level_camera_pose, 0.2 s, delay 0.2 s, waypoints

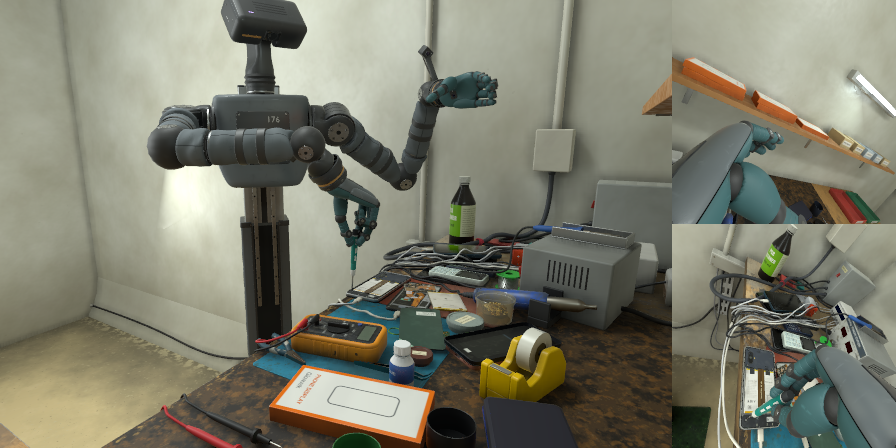R 35 220 848, 0 100 6, 87 -3 49, 3, tips 14 37 125, 24 55 126, 6 53 125, -10 41 60, -22 40 55. L 250 -69 923, -39 24 -89, -87 23 44, 96, tips 15 12 123, 21 -106 124, 4 -106 125, -13 -107 122, -28 -104 102. Camera 342, 0 22 98, 100 1 0
R509555462500600506587497549003t500500500i500500500m500500500r500500500l500500500 L562483481461524411413523544096t500500500i500500500m500500500r500500500l500500500

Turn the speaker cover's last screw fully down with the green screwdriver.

R509555462501600506588497548000t500505498i498494498m500498499 L562483481461525411413523544096
